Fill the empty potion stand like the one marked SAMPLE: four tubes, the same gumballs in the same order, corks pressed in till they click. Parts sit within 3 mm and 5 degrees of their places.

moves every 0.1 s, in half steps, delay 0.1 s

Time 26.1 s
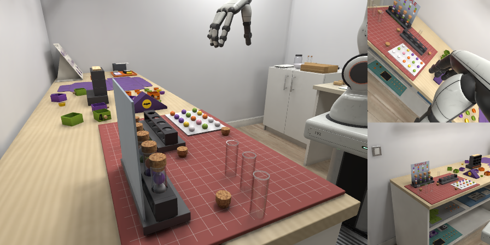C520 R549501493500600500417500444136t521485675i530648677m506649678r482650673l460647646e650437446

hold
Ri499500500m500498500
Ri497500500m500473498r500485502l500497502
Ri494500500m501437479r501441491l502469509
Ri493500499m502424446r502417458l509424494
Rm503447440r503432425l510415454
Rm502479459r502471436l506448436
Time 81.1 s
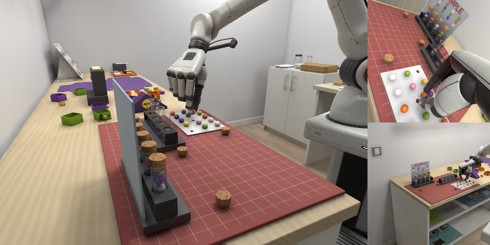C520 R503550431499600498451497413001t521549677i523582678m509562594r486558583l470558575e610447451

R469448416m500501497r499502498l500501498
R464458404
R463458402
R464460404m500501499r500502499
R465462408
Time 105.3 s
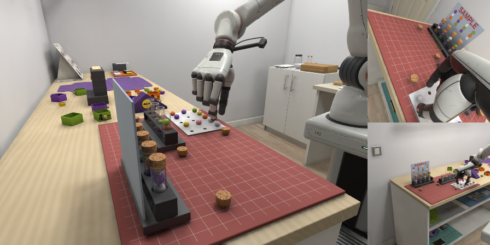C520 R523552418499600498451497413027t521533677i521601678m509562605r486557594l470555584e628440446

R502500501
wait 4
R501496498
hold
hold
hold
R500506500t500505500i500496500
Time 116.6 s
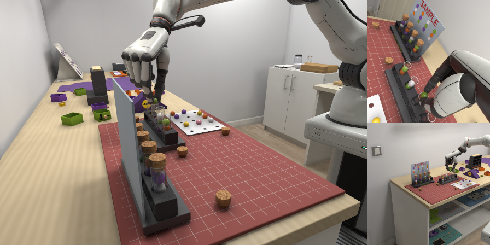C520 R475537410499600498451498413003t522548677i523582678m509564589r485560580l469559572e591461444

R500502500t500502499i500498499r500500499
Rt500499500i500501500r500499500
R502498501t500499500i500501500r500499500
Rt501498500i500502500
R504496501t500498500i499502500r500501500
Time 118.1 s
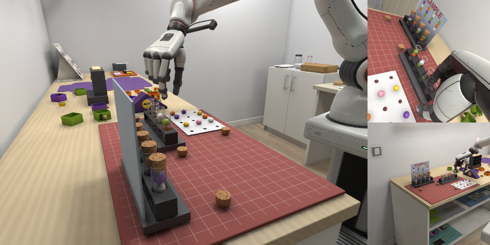C520 R487539433498600498451497413027t521533677i521601678m509562604r486558591l470556584e600454451

R518558529
R510548516r500499501
R504532506
R504518501
R503506499
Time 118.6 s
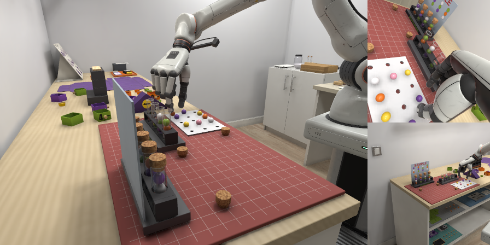C520 R490552439499600498451497413027t521533677i521601678m509561605r486557594l470556585e599455454

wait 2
R502498501
Rt500503500i500497500
R502504501t500505500i500495500
R502512501t500505500i500494500
R502520501t500504500i500494500
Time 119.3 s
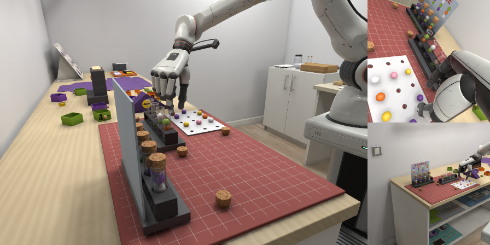C520 R490553439499600498451498413023t521536677i521599678m509561605r486557594l470556585e599455454

R502524501t500504500i500494500
R502520501t500504500i500494500
R503512499t500504500i500494500
Rt499504500i500494500
Rt500504500i501494500
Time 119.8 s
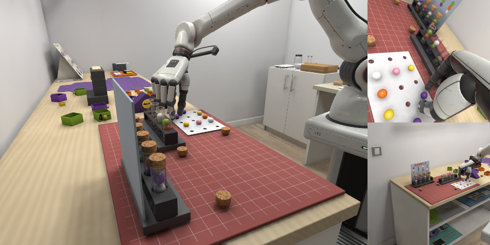C520 R490559439499600498451498413012t522542677i522589679m509562605r486557594l470556585e597456455

Rt500505500i501493500
Rt500505500i500494500
Rt500505500i500499500
Rt500501500i500496499
Rt500505498i501492497m500500499r500501499l500500498
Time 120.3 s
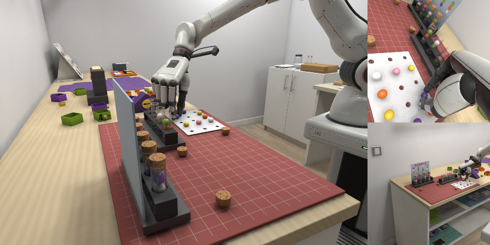C520 R490559438499600498451498413004t521547677i522583679m509562605r486557594l470556585e597456455

R502500501t501508497i502488496m500499495r500500496l500500496
Rt501510497i502488496r500500496l501500496
Rm500500495r500500496l501501496
R504496501m500500495r500500496l501501496
R504486501r500500496
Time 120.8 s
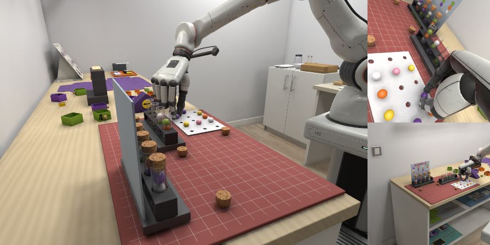C520 R490559439499600498451498413002t521548677i523581678m509561600r486557589l470556580e597456455

R503470499m500500496r500501496l500501497
R497442491t501511497m500500496r500501496l500501497
R492420480
R481414460m500500496r499501497l500501497
R473422441
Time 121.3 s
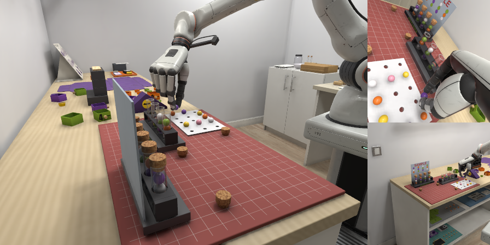C520 R488547437499600498451497413003t521547677i523581678m509562594r486558583l470558575e600454454

R464440423m500501497r499502498l500501498
R460454415
R463468421m500502498r500502499
R469480433
R478502453
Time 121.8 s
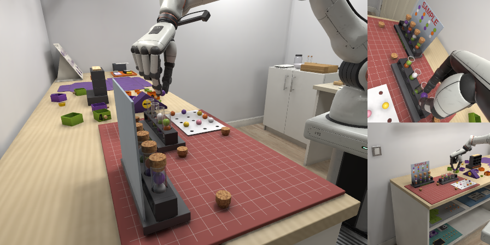C520 R479532417500600499451499413004t521547677i523581678m509563590r486560580l469559573e594458447

R488522473
R494526487
R499518497
R502508501
hold
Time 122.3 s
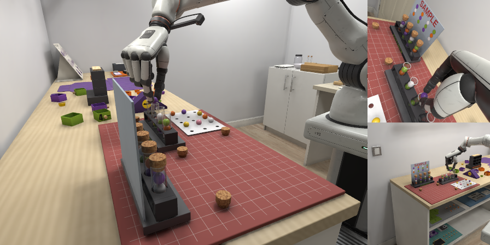C520 R475537410499600498451498413004t521547677i523581678m509564589r486560580l469559573e590462444

hold
hold
R502500501t501508498i501493498r500501499
Rt500503499i500498499
Rt500499500i500501500r500499500
R504498501500502500500t500499500i500501500r500499500
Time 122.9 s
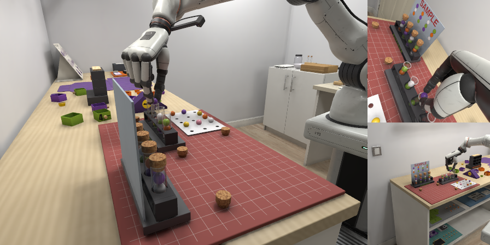C520 R475537410499600498451498413005t521547677i523581678m509564589r486561580l469559572e590461444

Rt500498500i500502500
R502496501t500498500
R502484501t500495500i499507500m500499502r500500502l500499502
R504472506t500490500i498513500m500501505r500499502
R510470527t500488500i499515500m500499507r500498508l501498507
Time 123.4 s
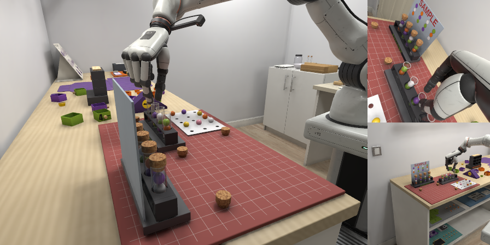C520 R475536410499600498451498413010t521543677i523585678m509564590r486560580l469559573e591461444

R515478549t500492500m500498511r500498506l501498505
R523498573t500497500l500499503
R529518592m500500503r500500503l501498504
R530526602m499500503
R531530605r500500503l501499503
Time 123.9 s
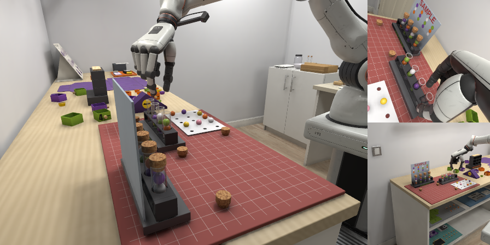C520 R479534425498600498451497413027t521532677i522600678m509562602r486558588l469556580e595457450

R528542589r499500503l500500502
R523556571m500500502r499500503
R515560545l500501502
R509554524
R506538508
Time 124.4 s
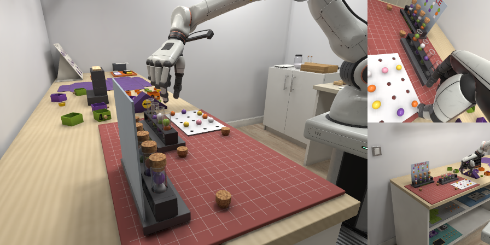C520 R485547447498600497450497413027t521532677i522600678m509561605r486558593l469555584e597457458

R504522501
R503508499
hold
hold
hold
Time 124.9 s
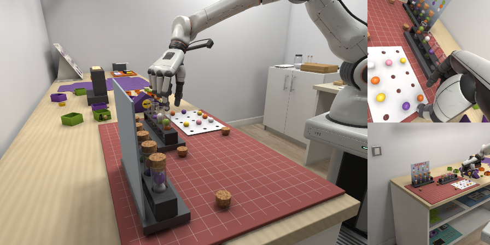C520 R486553448499600498451498413027t521533677i522600678m509561605r485558593l469556585e595458458

R502498501
R502502501t500506500i499494500
R502508501
R502516501t500505500i500494500
R502522501t500505500i500493500
R502522501t500504500i500493500
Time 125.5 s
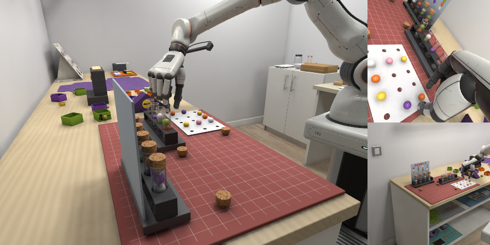C520 R486556448499600498451498413018t521539677i521594679m509561605r485558593l469556585e595459458

R502516501t500505500i500493500
R503508499t500505500i501493500
Rt500505500i501493500
Rt500505500i501493500
Rt500506499i500498499
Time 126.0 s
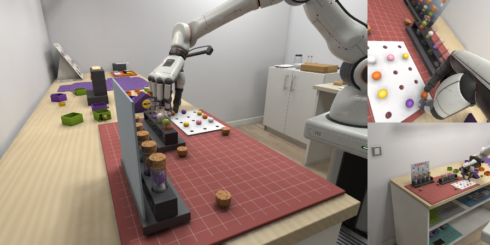C520 R486559448499600498451498413006t521546677i522584679m509562605r485558593l469556585e593460459

Rt500506500
Rt500504499i501493498l501500499
Rt501507498i502489498m500500496r500500497l501500497
Rt501510496i502486496r500500496l501501496
Ri502488496m500500495r500500496l501501496
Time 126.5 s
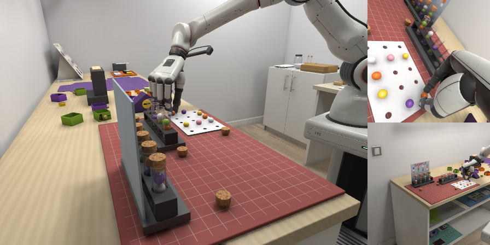C520 R486559448499600498451498413003t521547677i523581679m509562603r486558591l470556583e594460459

Rt501511497m500500495r500500496l501501496
Rt501511497r500501496l501501497
R502492501m500500496r500501496l500501497
R502482501m500500496r500501496l500501497
R502460494
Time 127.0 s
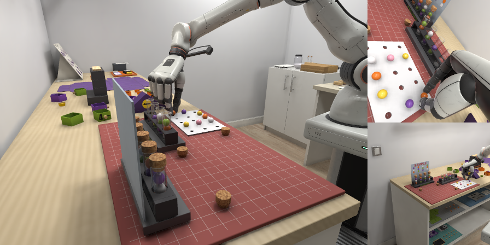C520 R486558448499600498451498413003t521547677i523580678m509562597r486558585l470558577e594460459

R501438485i501490497m500500496r500501496l500501497
R494426468m500500496l500501497
R487426443
R483440425m500501497r499502498
R479454415
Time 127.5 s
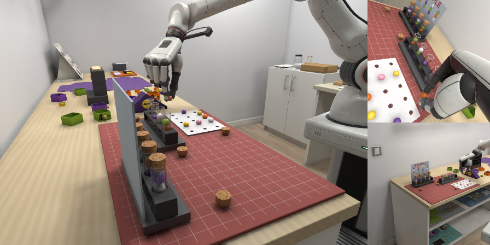C520 R483542439499600498451498413003t521547677i523580678m509563591r486559581l469559573e596457455

R477462410
R477464410
R481470422
R484478434
R489496450
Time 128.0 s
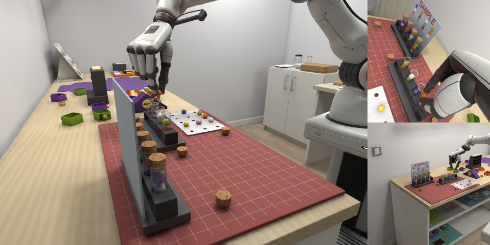C520 R476532416500600499451499413004t521547677i523580678m509564590r485561580l469559573e593459447

R494516468
R497524482
R499520496
R502510501
hold
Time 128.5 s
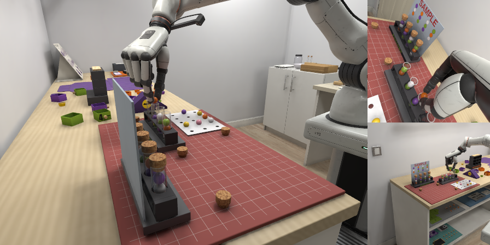C520 R475537410499600498451498413004t521547677i523580678m509564590r485561580l469559573e590461444

R502498501
hold
hold
R502500501t501506499i501495499
Rt501500500i500499500
R502500501500498500500t500499500i500501500
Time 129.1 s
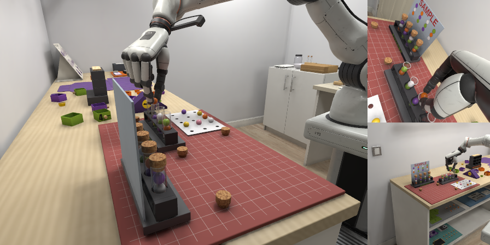C520 R474537410499600498451498413004t521547677i523581679m509564590r485561580l469559573e591461444

Rt500498500i500501500
Rt500498500i500502500
R504494501t500498500i500503500
R504484501t500493499i498511499m500499506r500499502l501498503
R508472502t500488499i498515499r500497509l501497505
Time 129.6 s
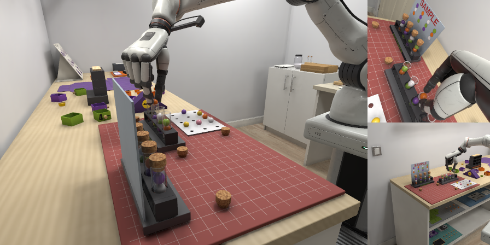C520 R475537410499600498451498413008t521544677i523583679m509564589r485561580l469559573e590461444

R522470511t500489500i499515500m500496507r500499507l501498508
R538478525t500495500m500499508r500499503l500499505
R558496540i500503500m500500507r500500503l500500502
R572514549m500502505l501500502
R583526556m500500503r500500503l501500502
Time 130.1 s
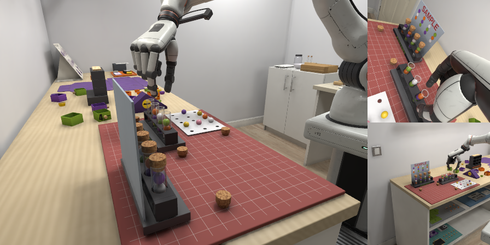C520 R482532415498600498451497413027t521532676i522601678m509561601r486558588l469556580e598455446

R584526559m500500503r500500503l501500502
R587528562r500500503l501500502
R586528558l501500502
R576534552r500499502
R562542543
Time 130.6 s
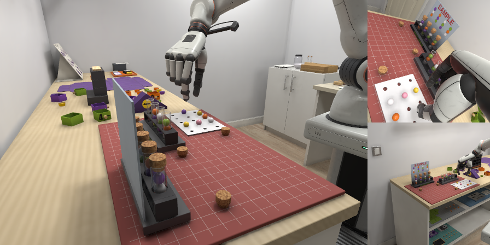C520 R505540431497600497451496413027t521532676i522600678m509561605r486558592l470556584e616444450

R541546528
R522546516
R509534505
R504522501
hold
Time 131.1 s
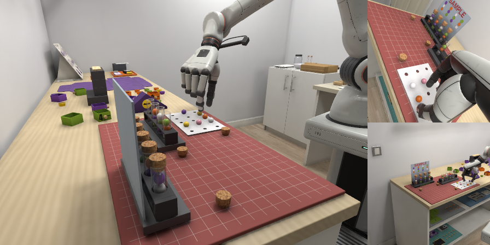C520 R515551438499600498451497413027t521532676i522600678m509561605r486557594l470556584e619443452

hold
R502498501
hold
Rt500502501i500497500
R500506500t500504501i500495500
R500514500t500504500i500495500
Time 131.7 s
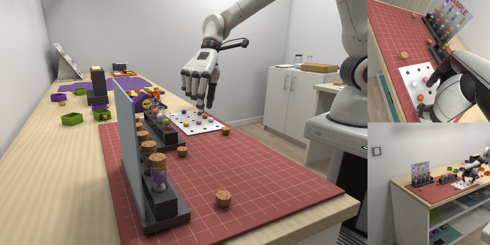C520 R515553438499600498451498413026t521533676i522600678m509561605r486557594l470556584e619444452

R503520499t500506500i500494500
R503522499t500506500i500494500
R500518500i500494500
R502514501t500505500i500494500
Rt500505500i500494500
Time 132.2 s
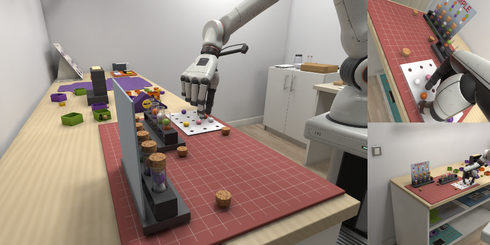C520 R514558438499600498451498413014t521541677i522591678m509561605r486557594l470556584e616445452

Rt500505500i500494500
Rt500506500i501494500
Rt500506500
Rt500506499i500499499
Rt500504498i500495498
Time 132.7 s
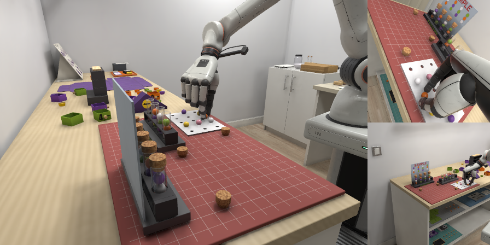C520 R515559438499600498451498413004t521548677i523584679m509561605r486557594l470556584e616445452

Rt500507497i501491497m500500497r500500497l500500498
Rt501510497i502487496m500499495r500500496l501500496
Ri502488497r500500496
Rm500500495r500500496l501501496
R500496500m500500495r500500496l501501496
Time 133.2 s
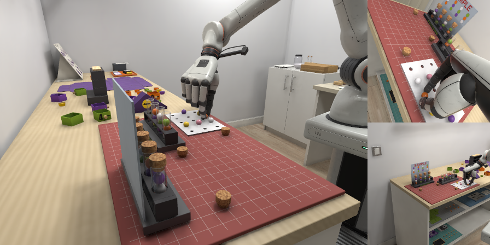C520 R515559438499600498451498413001t521549677i523582678m509561601r486557590l470556581e616445452

R500486500m500500495r500501496
R499472497i501490497m500500496r500501496l500501497
R487448494m500500496r500501496l500501497
R470432488m500500496r500501496l500501497
R444436478m500501496l500501497
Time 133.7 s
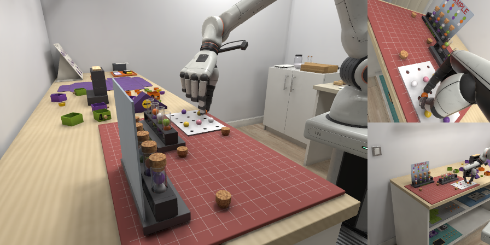C520 R513552437499600498451498413002t521548677i523581678m509561594r486558584l470558575e618444452

R421450470r499502498
R410458466m500502498r499502498l500501499
R407460463
R409462464m500501499r500502499
R409462464
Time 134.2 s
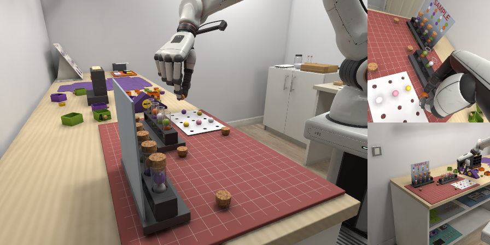C520 R492538430500600498451499413003t521548677i523581678m510564590r486560580l469559572e604451451

R421468470
R437480475
R455500483
R472520489
R487524496
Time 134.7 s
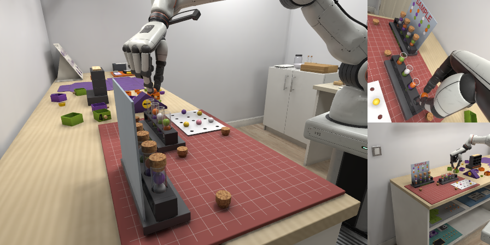C520 R472533422500600498451499413003t521548677i522581678m510564590r486561580l469559572e587464449

R496518499
R502508501
hold
hold
hold
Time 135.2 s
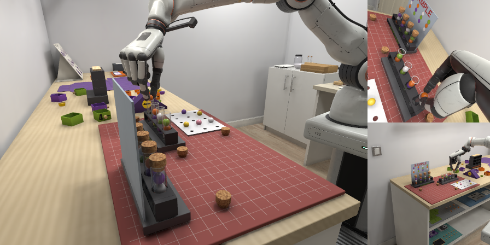C520 R470537421499600498451498413003t521548677i523581678m510564590r486561580l469559572e586466449

hold
Rt501506499i501495499
R502500501t499500500i500499500
Rt500499500i500501500
Rt500498500i500501500
Rt501498499i500502499
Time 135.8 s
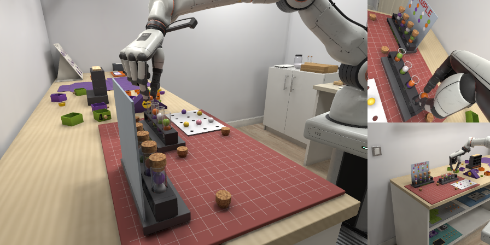C520 R470537421499600498451498413006t521546677i522583679m510564590r486561580l469559572e586466449

R504494499t500498500i499503500
R504484499t500493500i498510500m500498504r500497504l501497503
R508472501t500488500i499514500m500497506r500496505l500498504
R524470504t500489500i499513500m499499511r500498509l501498508
R544476506m499500508r500499507l501499506
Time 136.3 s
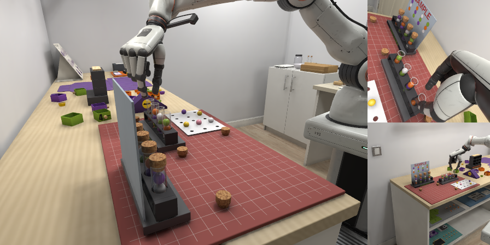C520 R471534422499600498451498413020t521537677i521595678m510561595r486558584l469557576e587465449

R571496508i500503500m499500506r500500504l500500503
R591514513m500500503r500500503l500500502
R601524514m500500503r500500503l500500502
R603526515m500501503r500500503l501499504
R603526515r500500502l501500502
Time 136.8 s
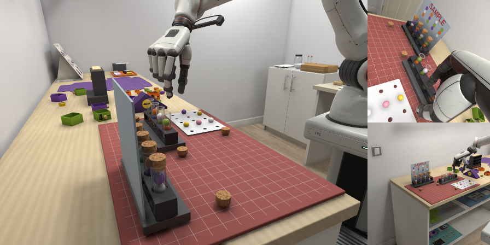C520 R493536424498600498451497413027t521532677i521601679m509561603r486557592l469556583e605450449

R603528515l501499501
R591532511m500500501
R575540510
R548546507
R526546504
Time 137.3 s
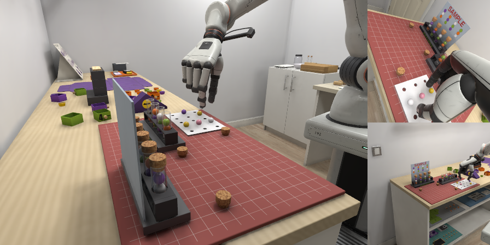C520 R517545428498600498451497413028t521532677i521601679m509561605r486557593l470555584e624441448

R510534501
R504520501
R502508501
hold
hold
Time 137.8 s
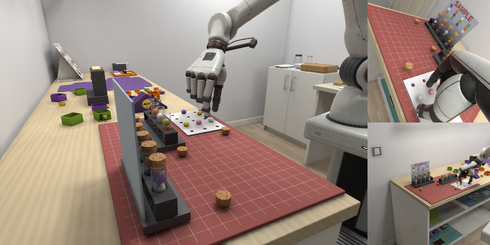C520 R519552428499600498451498413028t521532677i521601679m509561605r486557593l470555584e623442449

R503506499t501504500i500495500
R502514501t501506500i500493500
R500522500t500506500i500493500
R500526500t500505500i500493500
R502522501t500505500i500493500
R502512501t500505500i500492500
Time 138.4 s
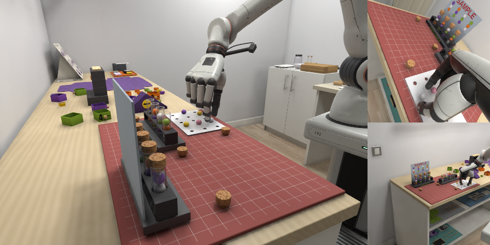C520 R519557428499600498451498413017t521539677i522593679m509561605r486557593l470555584e621443449

Rt500505500i501492500
Rt500505500i501492500
Rt500506499
Rt500506500i500498499
Rt500505500
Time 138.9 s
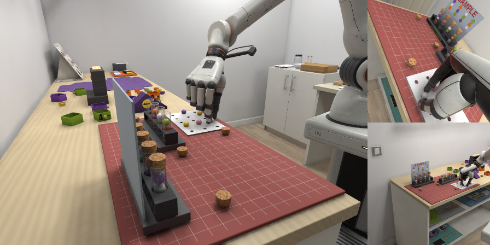C520 R519559428499600498451498413005t522546677i522583680m509562605r486557593l470555584e620443449

Rt500502499i501492498
Rt500505498i502487497m500500497r500500497l500501498
Rt500508497i502484496m500499495r500500496l501500496
Rr500500496l501501496
Rt501510497i502487496m500500495r500500496l501501496
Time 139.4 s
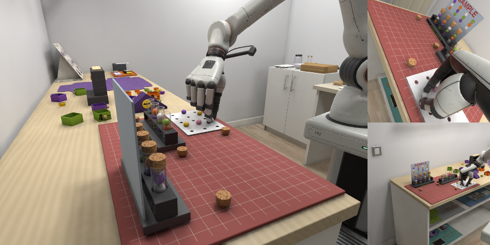C520 R519559428499600498451498413003t522547677i522581679m509562603r486557591l470556582e620443449

R503498503m500500495r500500496l501501496
R501488503r500501496
R499472502m500500496r500501496l500501497
R484446497m500500496r499501496l500501497
R466430493
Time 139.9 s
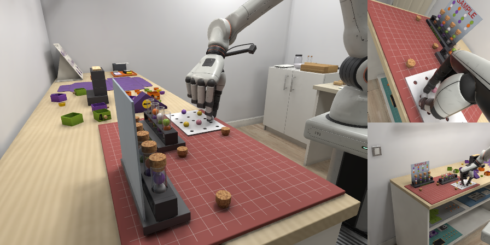C520 R518554428499600498451498413003t522547677i523580679m509562595r486558584l470557576e622442449

R436434490m500500496r499501497l500501497
R414450487
R399458486i502489496m500501497r500502498l500501498
R399462486
R402462485m500502498r500502499
